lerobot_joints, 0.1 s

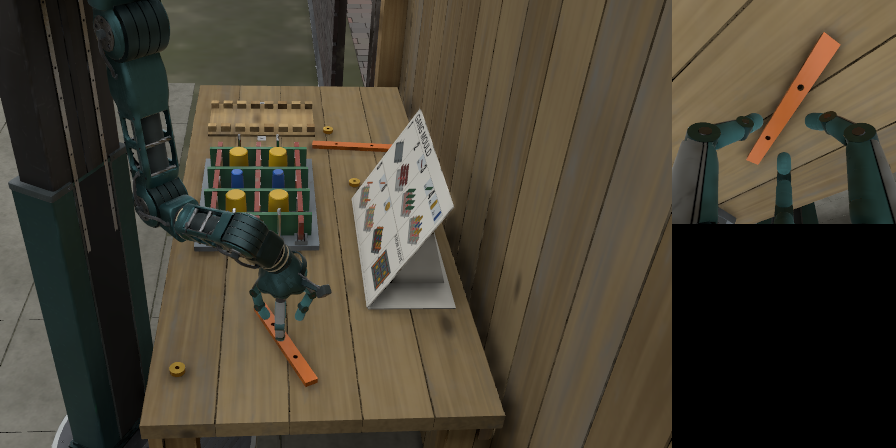R joints 20 0 110 39 -96 115, 394 -40 65, -1 1 -100, -59 -81 -1, 58, tips 0 -37 152, 32 18 152, -33 19 152. Torso joints 748. Base. Camera 889 -981 1054, -31 75 -58, 91 41 5
{"j1.pos": 20.0, "j2.pos": -0.4, "j3.pos": 110.0, "j4.pos": 38.9, "j5.pos": -95.6, "j6.pos": 115.3, "grip.pos": 39, "thumb_x.pos": 0.0, "thumb_y.pos": -36.9, "thumb_z.pos": 152.0, "index_x.pos": 32.0, "index_y.pos": 18.5, "index_z.pos": 152.3, "middle_x.pos": -32.6, "middle_y.pos": 18.8, "middle_z.pos": 152.4, "t1.pos": 748.0, "forward.pos": 0.0, "left.pos": 0.0, "turn_left.pos": 0.0}

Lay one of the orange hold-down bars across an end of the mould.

{"j1.pos": 19.8, "j2.pos": -0.7, "j3.pos": 107.3, "j4.pos": 38.4, "j5.pos": -92.7, "j6.pos": 113.2, "grip.pos": 39, "thumb_x.pos": 0.0, "thumb_y.pos": -37.0, "thumb_z.pos": 152.0, "index_x.pos": 32.6, "index_y.pos": 18.9, "index_z.pos": 152.2, "middle_x.pos": -33.0, "middle_y.pos": 19.2, "middle_z.pos": 152.7, "t1.pos": 748.0, "forward.pos": 0.0, "left.pos": 0.0, "turn_left.pos": 0.0}
